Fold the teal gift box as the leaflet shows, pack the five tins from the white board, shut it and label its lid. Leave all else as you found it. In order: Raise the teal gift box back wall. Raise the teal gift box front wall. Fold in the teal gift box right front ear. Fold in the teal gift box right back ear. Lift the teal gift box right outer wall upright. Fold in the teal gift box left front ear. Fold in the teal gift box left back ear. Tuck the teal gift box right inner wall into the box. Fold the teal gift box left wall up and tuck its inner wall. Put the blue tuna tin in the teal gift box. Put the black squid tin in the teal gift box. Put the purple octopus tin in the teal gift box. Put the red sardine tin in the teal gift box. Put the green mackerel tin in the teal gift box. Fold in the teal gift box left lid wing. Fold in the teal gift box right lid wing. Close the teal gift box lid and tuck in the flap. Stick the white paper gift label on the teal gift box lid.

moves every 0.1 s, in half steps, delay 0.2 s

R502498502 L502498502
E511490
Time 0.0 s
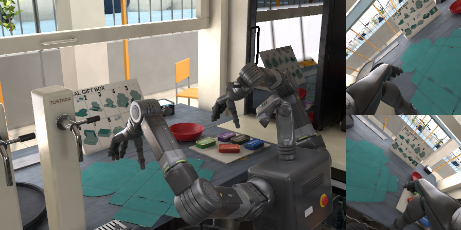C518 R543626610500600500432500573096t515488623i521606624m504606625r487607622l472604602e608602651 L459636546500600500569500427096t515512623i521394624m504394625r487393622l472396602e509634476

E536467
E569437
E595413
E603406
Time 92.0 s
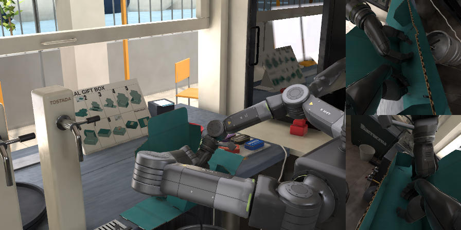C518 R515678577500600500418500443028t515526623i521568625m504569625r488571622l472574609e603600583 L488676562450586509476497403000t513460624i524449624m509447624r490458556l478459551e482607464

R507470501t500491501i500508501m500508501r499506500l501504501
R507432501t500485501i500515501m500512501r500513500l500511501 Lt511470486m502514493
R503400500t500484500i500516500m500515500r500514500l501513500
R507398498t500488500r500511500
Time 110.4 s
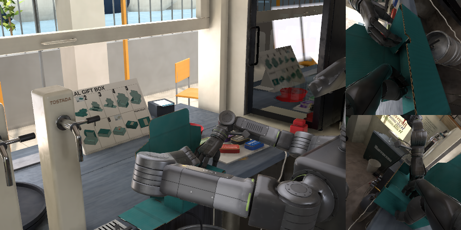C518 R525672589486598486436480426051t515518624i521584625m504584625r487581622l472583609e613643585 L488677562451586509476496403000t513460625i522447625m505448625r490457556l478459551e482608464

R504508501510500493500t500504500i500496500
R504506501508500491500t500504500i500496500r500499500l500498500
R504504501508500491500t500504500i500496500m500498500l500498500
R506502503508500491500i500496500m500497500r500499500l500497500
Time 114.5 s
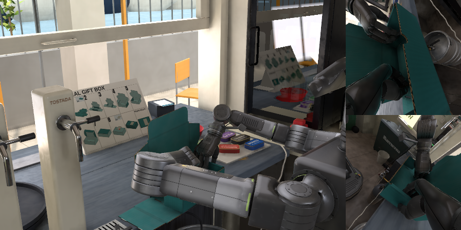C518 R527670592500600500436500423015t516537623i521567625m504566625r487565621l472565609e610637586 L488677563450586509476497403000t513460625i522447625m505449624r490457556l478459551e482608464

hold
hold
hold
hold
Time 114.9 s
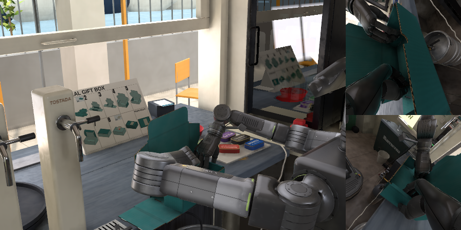C518 R527670592500600500436500423013t516537622i522566625m504565625r487564621l472565609e610637586 L488677563450586509476497403000t513460625i522447625m505449624r490457556l478459551e482608464

hold
hold
Rt502529485r501497499
hold
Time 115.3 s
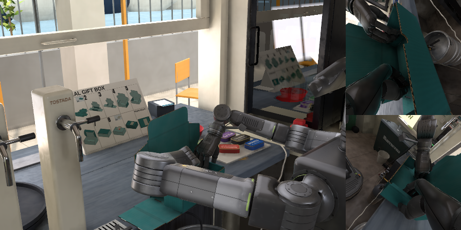C518 R527670592500600500436500423012t516538622i522565625m504565624r487564621l472565609e610637586 L488677563450586509476497403000t513460625i522447625m505449624r490457556l478459551e482608464

hold
hold
hold
hold
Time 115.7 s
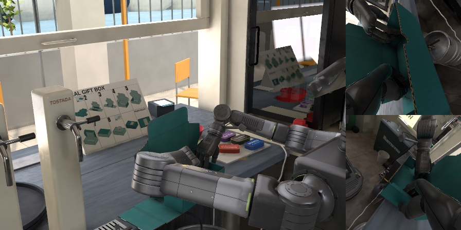C518 R527670592500600500436500423012t516538622i522565624m504565624r488563621l472565609e610637586 L488677563450586509476497403000t513460625i522447625m505449624r490457556l478459551e482608464

hold
hold
hold
hold
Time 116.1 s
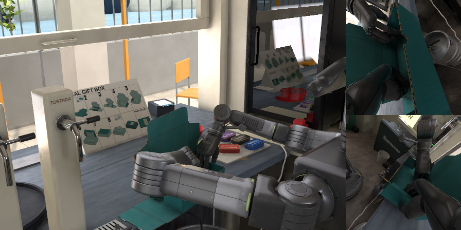C518 R527670592500600500436500423011t516538622i522564624m504564624r488563620l472565609e610637586 L488677563450586509476497403000t513460625i522447625m505449624r490457556l478459551e482608464

hold
hold
hold
hold
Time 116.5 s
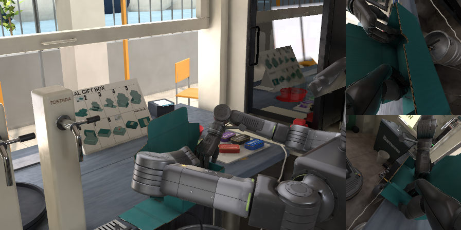C518 R527670592500600500436500423011t516538622i522564624m504564624r488563620l472565609e610637586 L488677563450586509476497403000t513460625i522447625m505449624r490457556l478459551e482608464

hold
hold
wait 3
R500500497494500503500
R501502499490500507500
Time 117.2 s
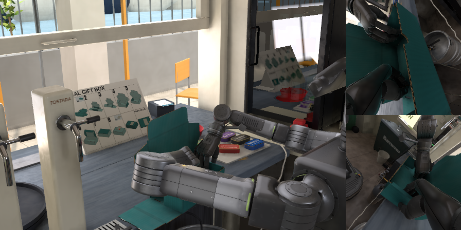C518 R527670592500600500436500423010t516539622i522564624m504564624r488563620l472565609e610637586 L488677563450586509476497403000t513460625i522447625m505449624r490457556l478459551e482608464

R501506499486500512500
R501506499485500513500
R501506499485500513500t502528487i499484495m501492498r500497499l501498500
R500502500485502513500t502526487i499484495l501497500
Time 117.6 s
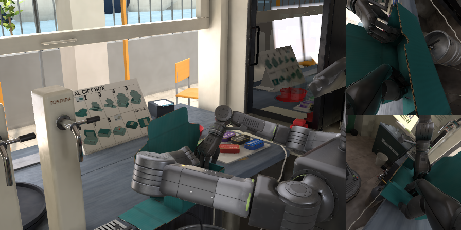C518 R527671592495600494436492423008t516541621i522564624m504564624r488563620l472565609e611640586 L488677562450586509477496403000t513460625i522447625m505449624r490457556l478459551e482608464

R501502499486502512500t502524488i499485495r500498500
R500500497491500510500m500493497
hold
Rr500497499
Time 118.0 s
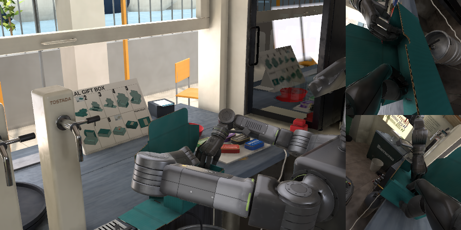C518 R527671592487598485437480425003t516543621i522562624m505562624r488562621l473564609e613643586 L488677562450586509477496403000t513460625i522447625m505449624r490457556l478459551e482608464

hold
hold
R506496503 L512500505
R514496508499502501500 L520500513
R528498517499504501500 L529500524500504500500
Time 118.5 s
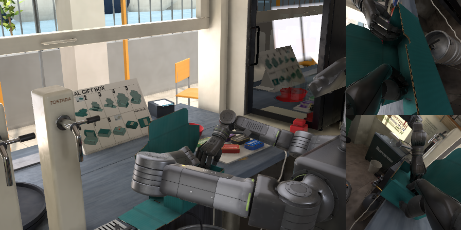C518 R527672593485598484438478425003t516543621i522562624m505562624r488562621l473564609e613643586 L488677563450586509477496403000t513460625i522447625m505449624r490457556l478459551e482608465

R536498523500506500500e533498511 L537500531500506500500
R541496530500506500500t502523488r500496499l501497499 L541500535500508500500
R541496530500506500500 L541500538
R539496528499506501500 L540500537501506499500e521496542
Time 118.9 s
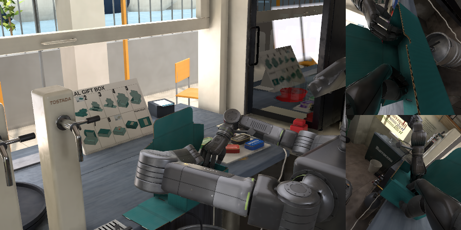C518 R534672597485598484436478427003t516543621i522562624m505562624r488562621l473564609e619643587 L493677568450586510474496403000t513460625i522447625m505449624r490457556l478459551e484609470

R539498525499506501500 L538500535501506499500e523498543
R541496527499506501500 L540500534501508499500
R541496527500506500500 L541500535
R539496528500506500500t502523489r501495498l501499500 L540500534500506500500m500511493
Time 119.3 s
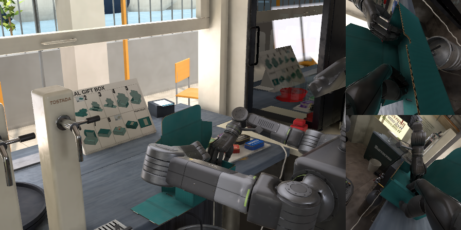C518 R541672603484597484433478429003t516543621i522562624m505562624r488562621l473564609e625643589 L500677576451586512471497404000t513460625i522447625m505449624r490457556l478459551e488608478

R538498527500506500500 L538500535500506500500
R532498521 L534500528500506500500
R522496515501504499500 L525498520
R512496505508504494500 L514498508
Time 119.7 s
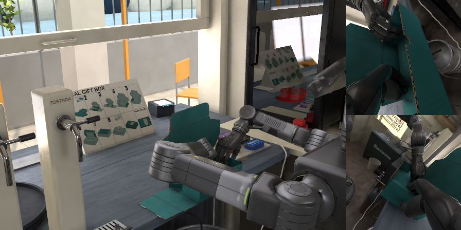C518 R549672609484598484431478431003t516543621i522562624m505562624r488562621l473564609e630643590 L507677583451586513468496405000t513460625i521447625m503450624r490457556l478459551e492609485

R501498499516502485500 L507498501501502499500
R497502494519502479500
R496502496520502478500
R498504496516500482500
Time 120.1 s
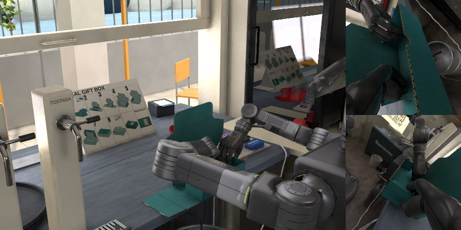C518 R551672610492599493429489430004t516543622i522561624m505561624r488561620l473563609e631641591 L508677584452586514467496406000t513460625i521447625m503450624r490457556l478459551e493610486

R498504496511500488500t503525487i498484494m500493498l499499500
R498504496505500494500
hold
hold
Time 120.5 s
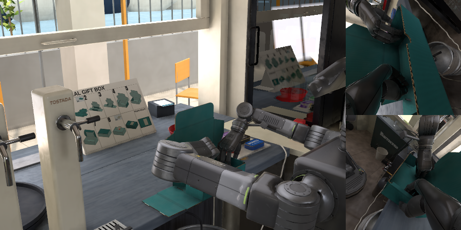C518 R551673610501600500428501430004t515542622i520560624m504561624r488560620l473562609e629640591 L509677584452586514467497406000t513460625i521446625m503449624r490457556l478459551e493610486

R495504493499498501500t503521490i500489496m500495498r500497499l500499500
R493508490499496501500t501507497i500496499m500498499r500499500 Lt502471486i499513494m502512493
R493512490499496501500t500499500i500501500m500501500r500501500l500501500
R494516492i500502500m500502500r500502500l500502500
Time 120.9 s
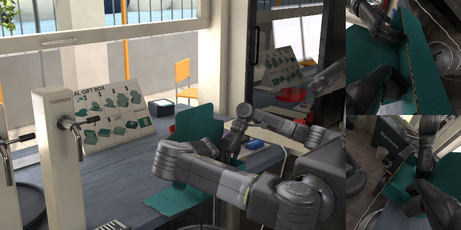C518 R550673610500600500429500429004t515541622i519560624m504560624r488560620l472561609e629640591 L508677584451586514467497406000t513460625i522446625m504449624r490457556l478459551e493610486

Rt500500499i500503500m500503500r500503500l500503500 Lt500471486m497510494
R500506494t500501499i500503500m500503500r500503500l500504500
R500500494t500495500i500506501m500506501r500507501l500507500
R501498496t500488500i501509501m500509501r500509501l500509500
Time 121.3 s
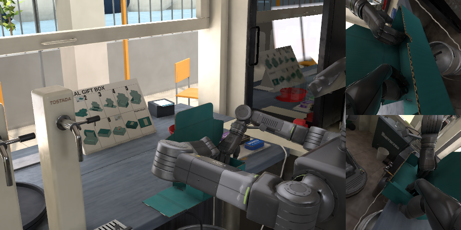C518 R549676609500600500430500429012t515536623i520563624m504563624r488562620l472564609e628641590 L508677584452586514467497406000t514460625i523447625m506449624r490457556l478459551e493610486

R500490497t500485501m500506501
R500484497t500486501i501503501r499504501
R500472497t500495501e499482504
R500468497t500501500m500501500
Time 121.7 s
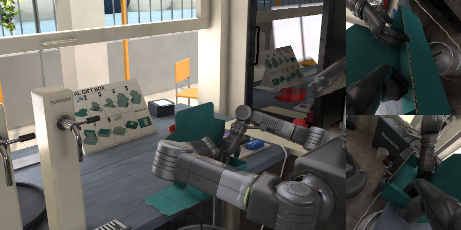C518 R549675609500600500430500429034t515522624i520571625m504570625r488571621l472573609e628640590 L509677584452586514467497406000t513460624i523447625m506448624r490457556l478459551e493610486

R501474499
hold
Rt500501500
hold
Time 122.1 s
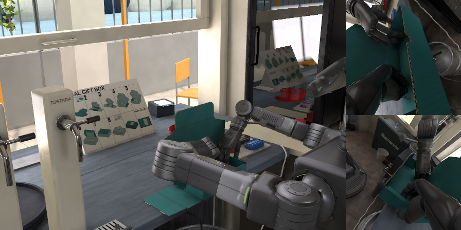C518 R550670609500600500430500429033t515522624i521570626m504571625r487572622l472573609e628638591 L509677584452586514467497406000t513460624i523447625m506448624r490457556l478459551e493610486

hold
Lt502472487m499512493
hold
R500498494
R500496492 Lm503513493
hold
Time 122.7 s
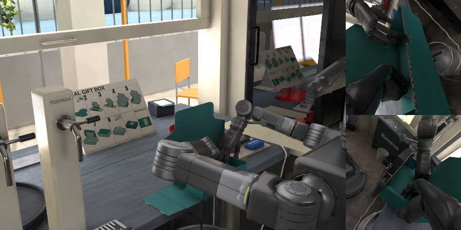C518 R550670609500600500430500429033t515523624i521570626m504571625r487572622l472573609e628638591 L509677584452586514467497406000t512460624i523447624m501448624r490457556l478459551e493610486

hold
hold
R504472498500502500500
R506446500
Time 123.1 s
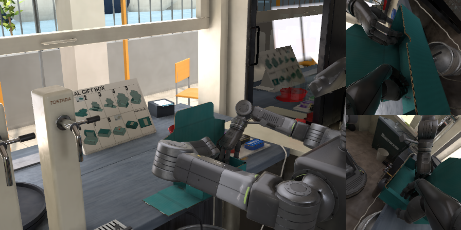C518 R550670608500600500430500429033t515523624i521570626m504571625r487572622l472573609e629638591 L509677584452586514467497406000t512460624i523447624m504448624r490457556l478459551e493610486

R509430502500504503500
R512438505496504504500
R519460518491506510500
R525482529488506516500
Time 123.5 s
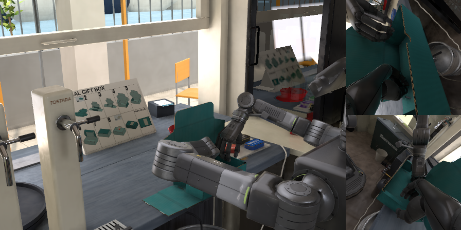C518 R551660609499600499428498430033t515523624i521570626m504571625r487572622l472573609e629634592 L509677584452586514467497406000t512460624i523447624m504448624r490457556l478459551e493610486

R522502526489506515500
R513510515492502509500
R504514504
R500512497499500501500
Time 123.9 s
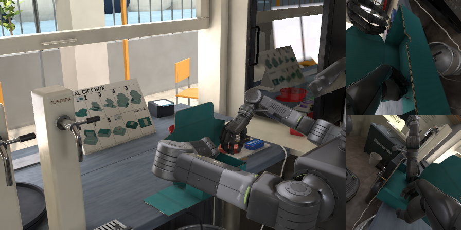C518 R555659614490599492427487433033t515523624i521570626m504571625r487572622l472573609e633635592 L509677584452586514467497406000t512460624i523447624m504448624r490457556l478459551e493610486

R498510496
R500510497
R500512497
R500514497i500501500
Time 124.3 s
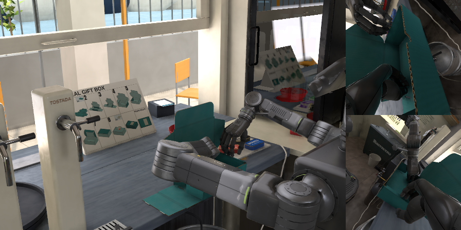C518 R555661614489599491427486433033t515523624i521570626m504571625r487572622l472573609e633637592 L509677584452586514467497406000t512460624i523447624m504448625r490457556l478459551e493610486

R501516499m500500501
Lt503472487i497513494m501514492
Ri501502500
Rm499500502
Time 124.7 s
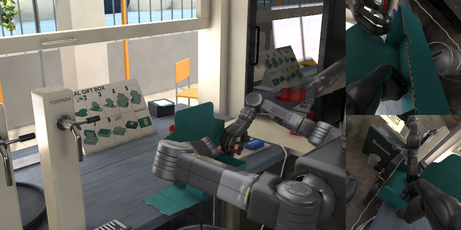C518 R554661614488599491427485433033t515523624i521570625m504571624r487572622l472573609e633637592 L509677584452586514467497406000t512460624i523447624m505448625r490457556l478459551e493610486

Lm498511494
hold
hold
R500502500m500501503 L501496499t501485495i500506498m498505498
R500490500i499499500 L501492499t500501500i500501500m500501500
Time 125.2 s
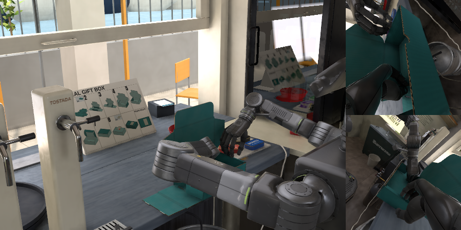C518 R554661614487599491427484433033t515523624i522572625m504570624r487572622l472573609e633637592 L509677584452586514467497406000t512460624i521448624m508448624r490457556l478459551e493610486

R500478500 L501490499i500499500m500499500
R495470490503502497500 Lt500501500i499498500
R472474463505510494500m500500499e497488503 Lt500501499m500498499
R443484432508520488500 L501492493t500502499i500497500m501498499
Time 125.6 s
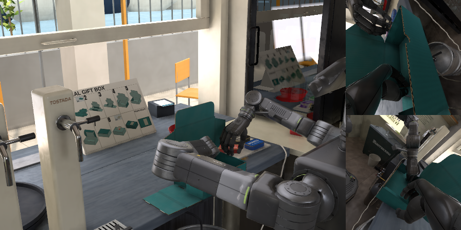C518 R554658615489599491427486434034t515523624i521571625m504571627r487572622l472573609e633635592 L509676584452587514467497406002t512463625i522447624m508446625r490457556l478459551e493609486

R426492412509524484500m500500498 L500470492t501508499i501490500m501490499r500502503l500500502
R424498414509524484500m500500499 L497448492t502514499i501488500m500486500r500503504l500501503
R441518434508520488500 L495432493t502516500i501482501m498485501r500502506l501502506e501456490
R461542456507514493500 L498430493t501511500i501487501m499489501
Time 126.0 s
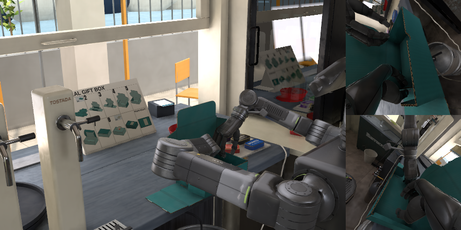C518 R542657601498600498417497444033t515523624i521571625m504571625r487572622l472573609e629635592 L509671583452586514467497406017t513470624i522438624m509437624r490459559l478459552e493607485

R484562479 L500430492i501493501m498493501l500500503
R495568490 L500432489501500499500i501498500r500500502l500500502
R500566497 L492442471507498490500t501500500m499499500r500500502
R500560497500500500500 L484456450512498481500r500500502l501501502
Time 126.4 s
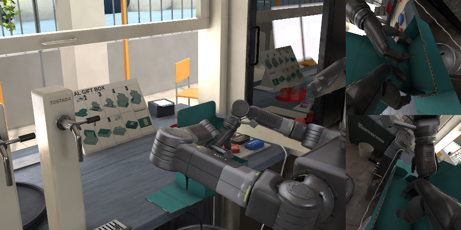C518 R537667595501600501414502449033t515523624i521571625m504571625r487572622l472573609e627640590 L508658582452587514467497406040t514481624i523426626m507426625r490460563l478460557e493599482

R500546497 L477480433517498472500r500500502
R500532494e504508498 L476498426520498469500
R500526497 L477508424520498467500l500500501
R501522499 L480508427519498468500e463534398
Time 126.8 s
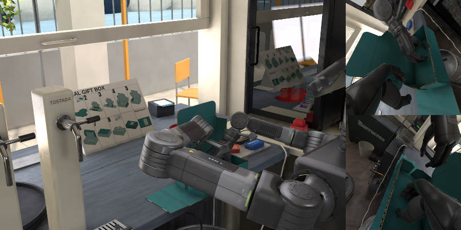C518 R537677595502600501414502449033t515523624i521571625m504571625r487572622l472573609e628644589 L505653572466591523469512406040t515481624i524426625m507426625r490460565l479461559e484601466

R501518499 L479510429519498468500
L479510429519498468500
R503516500i501502501 L477512430520498467500
Ri501503501 L477510430520498467500
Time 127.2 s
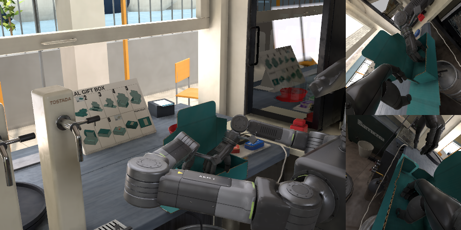C518 R537678595500600501414501450032t515522624i521569625m504570625r487572622l472573609e628644589 L502655558485592535475531408040t515481624i524426625m507426625r490460566l478461560e478608445

L477512430519498468500
Ri500504501m500501501 L480512433517498470500
Rt499501501 L488506457511498480500
Ri500505501m500502501
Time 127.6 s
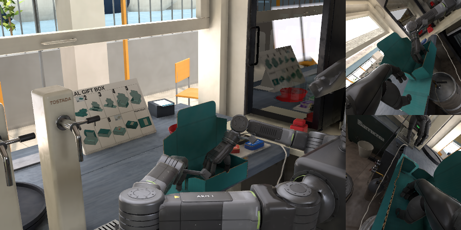C518 R537678595500600501414501450032t516522624i521569625m504570625r487572622l472573609e628644589 L498657544504588548485548413040t515481624i524426625m507426625r490460566l478461560e478615425

hold
hold
Rt499500500i500505501 L500500503500500500500
hold
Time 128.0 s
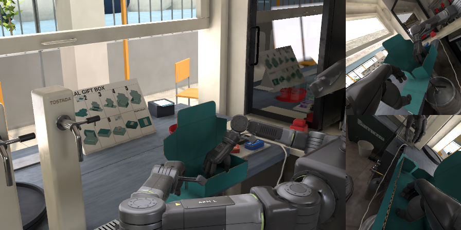C518 R537678595501600501414501450032t516523625i521570625m504571625r487572622l472573609e628644589 L498657542508587549487550414040t515481624i524426625m507426625r490460566l478461560e478615422

hold
Rt498499500 Lt500501500i500498500
Ri500506502 Lt500507502i500491502m500495501r500500503l501500501
Lt500519502i499481502m499484502r499499525l502503513
Lt500525500i498473499m498474501r498474551l499491537
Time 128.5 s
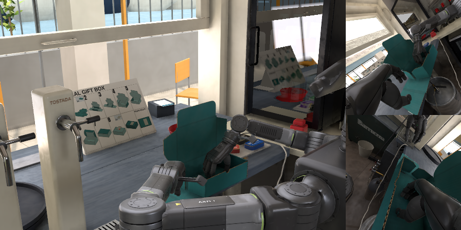C518 R537678595501600501414501450032t515523625i521570625m504571625r487572622l472573609e628644589 L498657542508587550487550414043t515482624i524423626m507425625r490460566l479461560e478615422

Lt500524497i497481498m498474499r496444551l494460547
Ri501508501 Li498487497m498482498r499442531l491434528
Rt499499499 Lr500461507l494445507
Lr501483498l499473495
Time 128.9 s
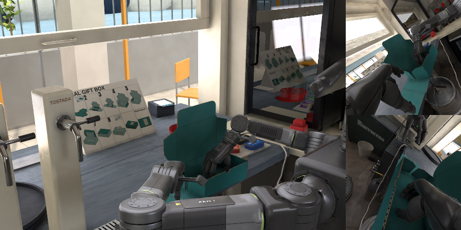C518 R537678595500600500414500450032t514523625i521569626m504571626r487572622l472573609e628644589 L498657542508587549487550414096t515510624i521397625m505396626r487414623l474427609e478615422

Ri501509501 Lr500490498l501493497
Rt501500500 L503506500503504500500t500490501i500506501m500506500r500503499l501507503
L503520500507508498500t500484501i500511501m500511500r500511500l500507503
Ri500509501 L503532500510512498500t500485501i500512501m500512500
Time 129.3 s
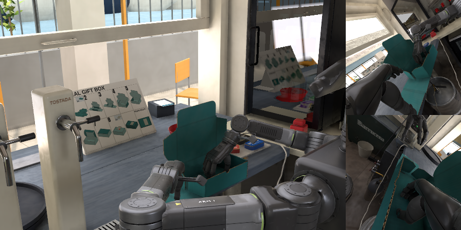C518 R537678595500600500414500449034t514522624i521569625m504572625r487572622l472573609e628644589 L498658542508586550487550415096t515510623i521396625m504394625r488396622l473400605e478615422

Ri500509501m500499500 L501538501511512497500t500494500i500512500m500512500r500510500l500505502
Ri500510501 L501542501513512498500t500496500i500504500m500505500r500504500l500504502
L501548501513514498500i500504500m500505500r500504500
L501550501513512498500t500494500i500501500m500501500
